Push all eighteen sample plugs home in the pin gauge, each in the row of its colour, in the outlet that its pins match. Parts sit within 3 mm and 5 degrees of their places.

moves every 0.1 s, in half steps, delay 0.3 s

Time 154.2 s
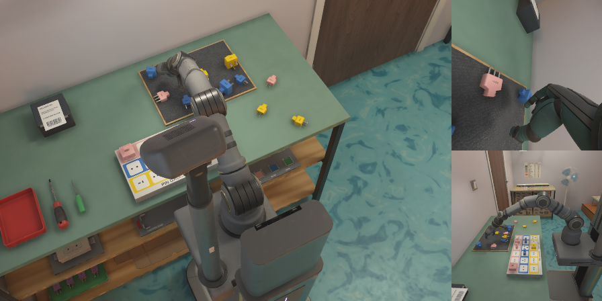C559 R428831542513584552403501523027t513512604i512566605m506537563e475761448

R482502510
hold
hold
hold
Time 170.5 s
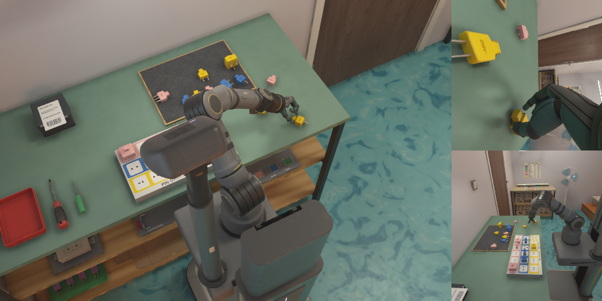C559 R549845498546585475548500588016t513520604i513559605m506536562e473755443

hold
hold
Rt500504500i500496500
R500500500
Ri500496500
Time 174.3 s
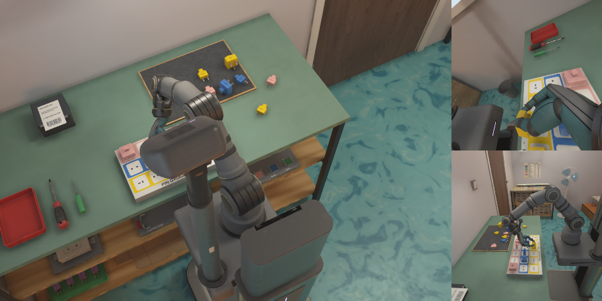C559 R433815443549544425414541469005t513527604i513551605m506538553e472746434

R460554480492496526500
R482548492
R494530497
hold
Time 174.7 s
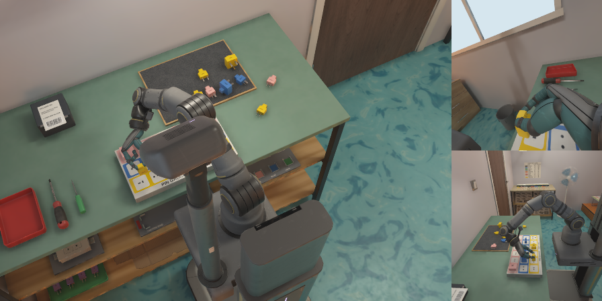C559 R416820434539553425410504456005t513527604i513551605m506538553e468754439

hold
hold
hold
Rm499496501
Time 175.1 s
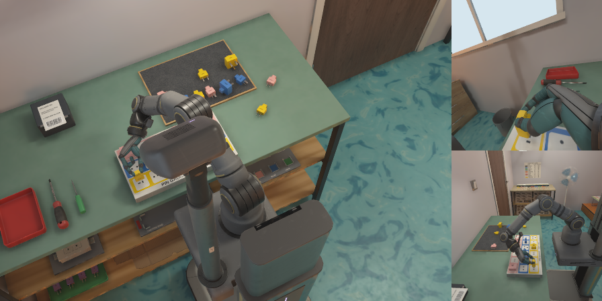C559 R415825433538553424410501456005t513527604i513551605m506538553e467756440

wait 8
R501502501501502501500
R501506501
R503510500503504500500
R501512499
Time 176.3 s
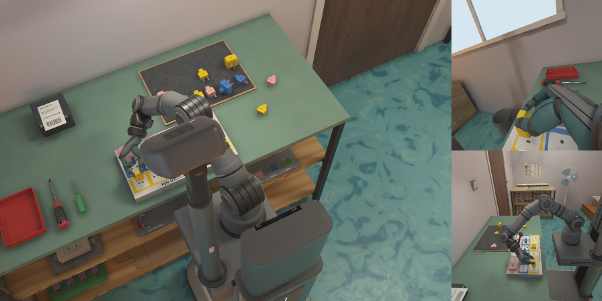C559 R415825433538553424410501456003t513527604i513551605m505534554e467756440

R501512499
R500510500
R501510501
R501510501
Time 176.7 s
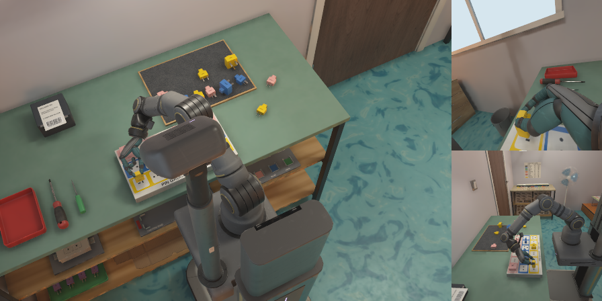C559 R415827433536554424409501458003t513527604i513551605m505534554e467756440

R501510501
R501510501
R501510501
hold
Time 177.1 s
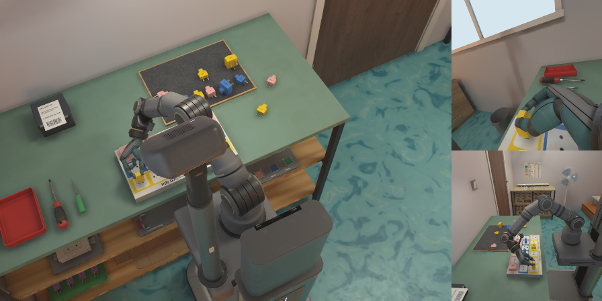C559 R415828433536554424409501458003t513527604i513551605m505534554e466757441

hold
hold
R503508500
R503514500
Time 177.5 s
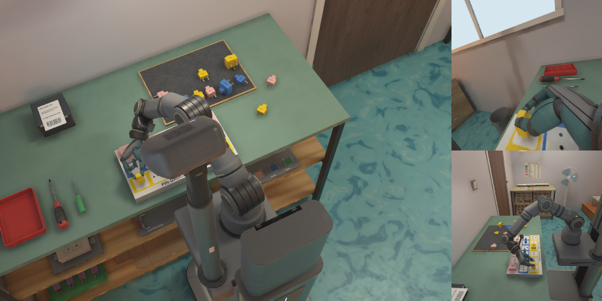C559 R415830433536554424409501458003t514527604i513551605m505534554e466758441

R503520500
R503522500
R503524500
R503526500
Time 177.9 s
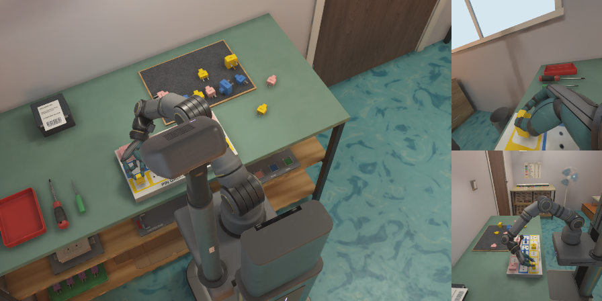C559 R415831433536554424409501458003t514527604i513551605m505534554e466758441

R504526502
hold
R503512500i504476489
R503506500
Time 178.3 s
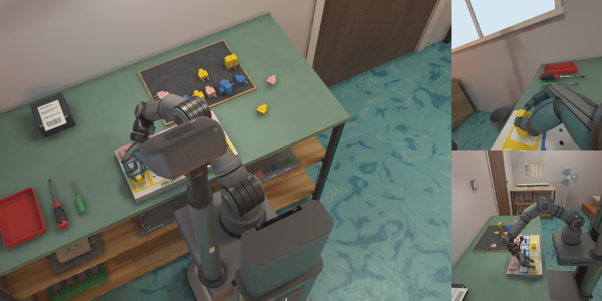C559 R415833433536553423409500458003t515527604i514551605m505534554e465760442

R501498499
R501494499
R501492499
hold
hold
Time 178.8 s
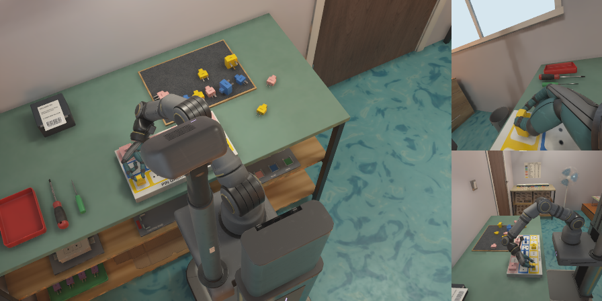C559 R415833433536553424409500458003t515527604i513551605m505534554e465760442

R500496500
hold
hold
R500498500t502516495i502487496
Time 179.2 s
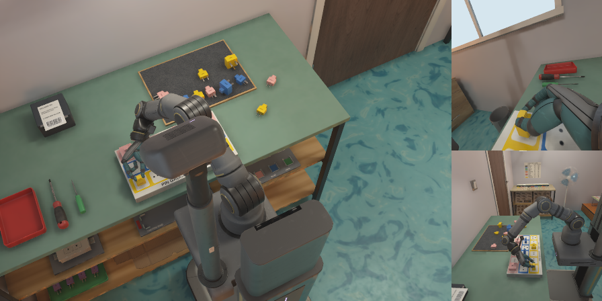C559 R415832433536554424409501458003t513527604i513552605m505534554e466759442

Rt501500500i500499500
Rt500499500i500501500
R500496500t500499500i500501500
R501488501t500499499i500502499
R503476506501502501500t501498500i500503500
R507464526506504497500t501494500i500506500m500500502
R512456554513508491500m500502506
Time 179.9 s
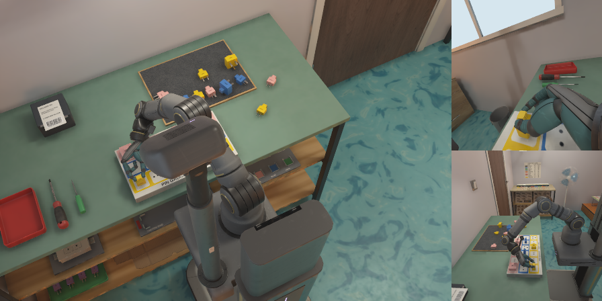C559 R415832433536554424409501458007t512524604i513554606m505534554e466759442

R519462599523516484500t500496500
R524472637534524478500m500502505
R530484667541532477500m501500502
R535490682544540477500m500500502
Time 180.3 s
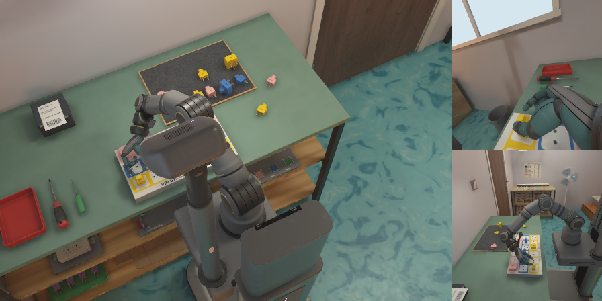C559 R416827438535556425408505460015t513520604i513559605m505534557e467756441

R538492687545548481500m500501501e514520525
R539492689546556485500m500501501
R539494689544562489500m500501501
R539496689544568492500
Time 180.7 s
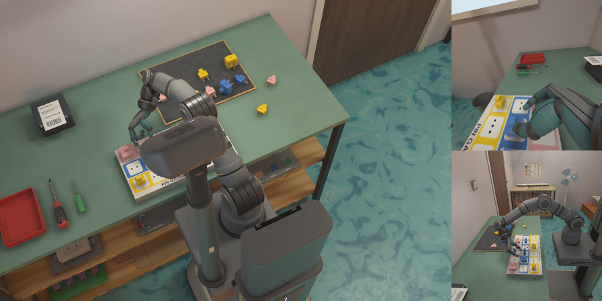C559 R421824468529569433404525484016t513519604i513560606m505535561e471757444

R542498689543574499500
R540500687542580502500
R540500687541584509500
R539500686539588510500
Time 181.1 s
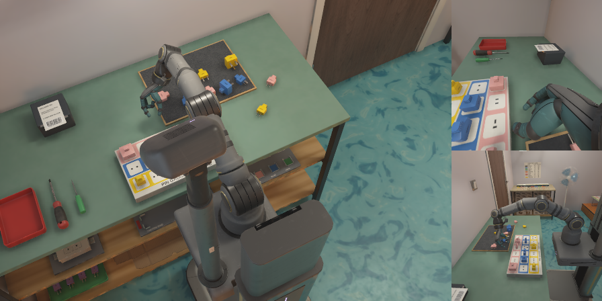C559 R425824494514581443406530519017t513519604i513560606m505536562e473761448

R539500680538588515500
R537500669535584517500
R529500636528570516500
R522500599522552512500
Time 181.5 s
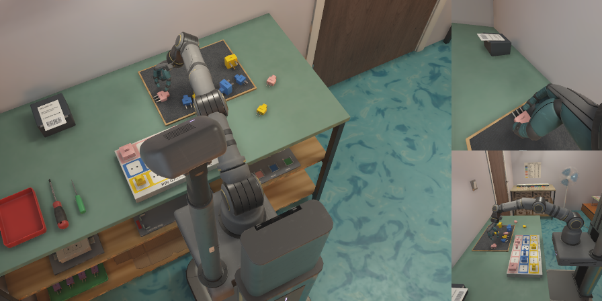C559 R431824524488591461425518564017t513519604i513560606m505536562e478766453

R511500557512530508500
hold
hold
R500500503501502501500
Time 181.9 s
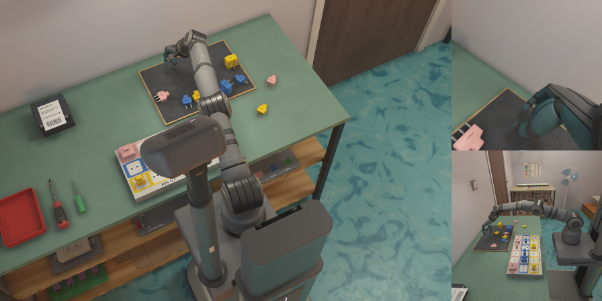C559 R435824546471594482453502588017t513519604i513560606m505536562e480772456

hold
hold
hold
B499499501
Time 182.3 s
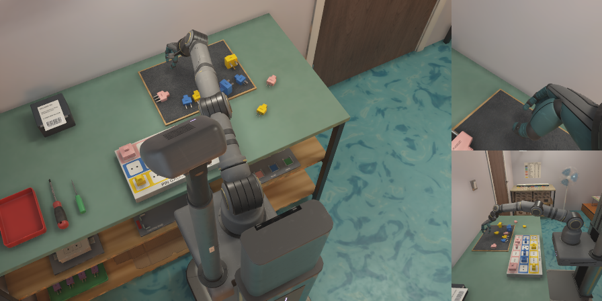C559 R435824548469594485456500590017t513519604i513560606m505536562e481774457

B498496503
B495491507
B492486512
B488481516
B485477520
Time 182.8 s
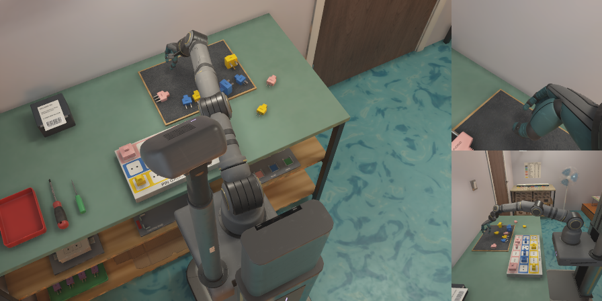C559 R435824548469594485456500590017t513519604i513560606m505536562e481774457

B483472524
B481467529
B478463532
B475459536
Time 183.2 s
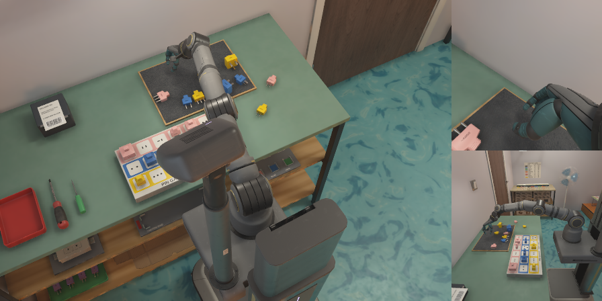C559 R437824543469594483452500588017t513519604i513560606m505536562e488774454

B473455539
B472450542
B470447545
B468443548
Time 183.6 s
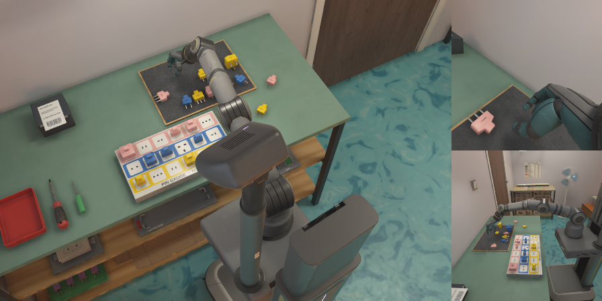C559 R439824536471594481445500584017t513519604i513560606m505536562e497774452

B466441550
B464438552
B463436555
B463433557
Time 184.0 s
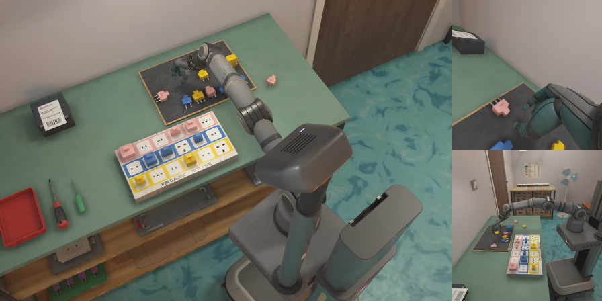C559 R446824524474594477434500575017t513519604i513560606m505536562e517774448

B462432558
B461430558
B460430559
B460429560
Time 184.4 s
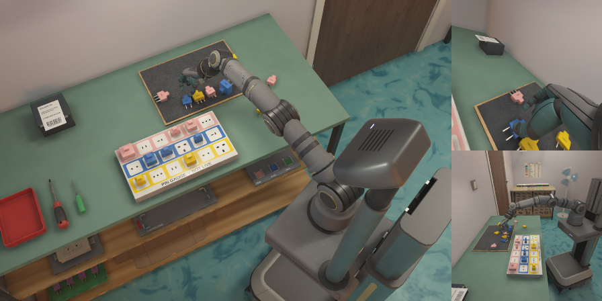C559 R453824514477594474425500566017t513519604i513560606m505536562e531774448

B460429561
B460428561
B461429560
B461430559
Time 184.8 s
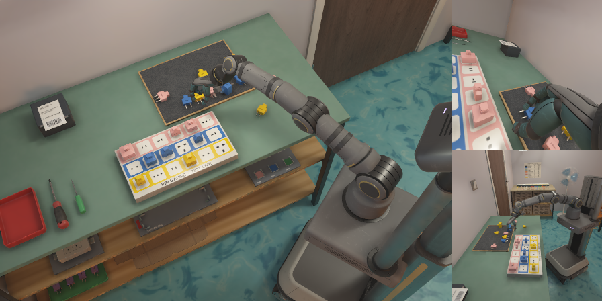C559 R465824503482594470415500552017t513519604i513560606m505536562e552774450

B462431558
B462433557
B463435555
B464437553
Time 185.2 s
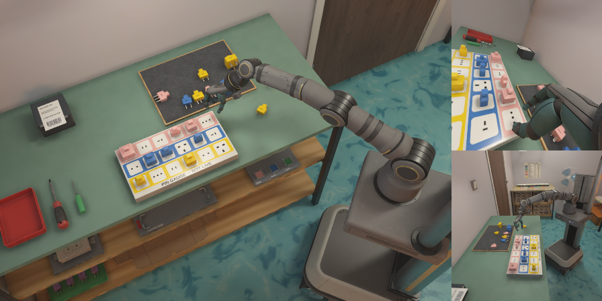C559 R480824492487594468407500536017t513519604i513560606m505536562e578774458

B466439551
B467443549
B469446546
B471450543
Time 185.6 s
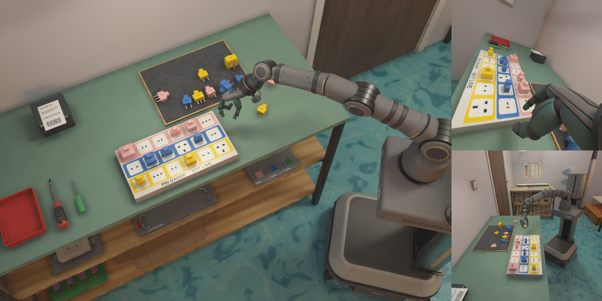C559 R491824487492594466403500523017t513519604i513560606m505536562e591774465

B473453540
B475457537
B477461533
B480466530
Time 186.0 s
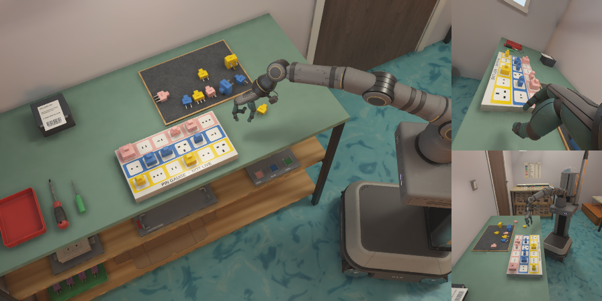C559 R505824483497594465400500509017t513519604i513560606m505536562e608774476

B482470526
B485475522
B487480517
B491485513
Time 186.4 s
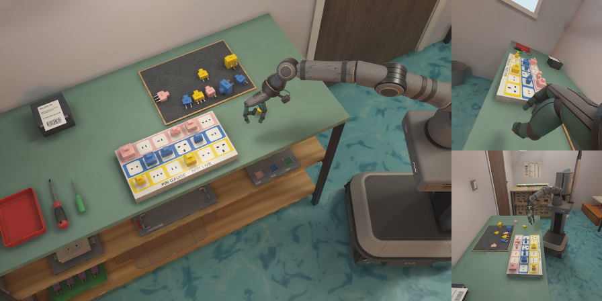C559 R512824481500594465400500501017t513519604i513560606m505536562e614774482

B494489509
B497494505
B499496503
B501493503
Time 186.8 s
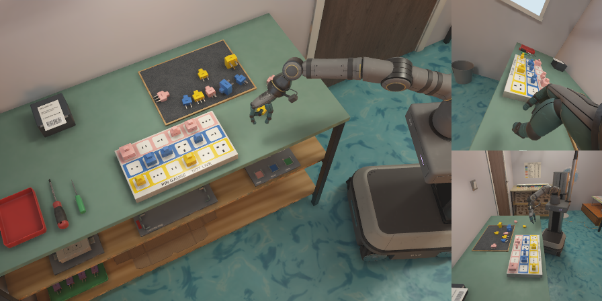C559 R518824480501594465400500495017t513519604i513560606m505536562e620774487

B504485506
B506476510
R498500504500500500500 B508468513
B510460516
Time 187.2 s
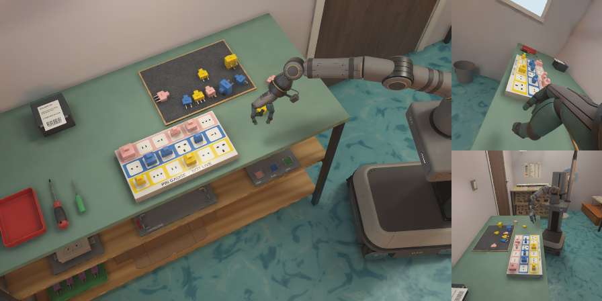C559 R518824480502594465400500494017t513519604i513560606m505536562e620774488

B512453519
B513447523
B515442525
B516437527
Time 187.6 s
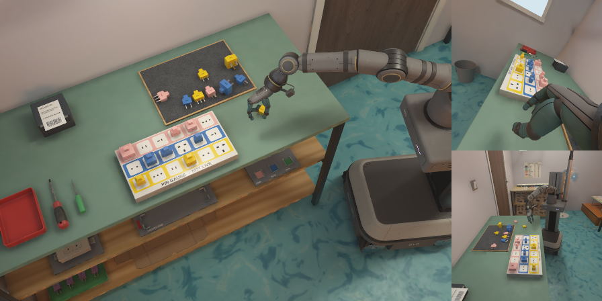C559 R514824487503594466400500490017t513519604i513560606m505536562e614774500

B518432529
B519428530
B519426531
B519425531
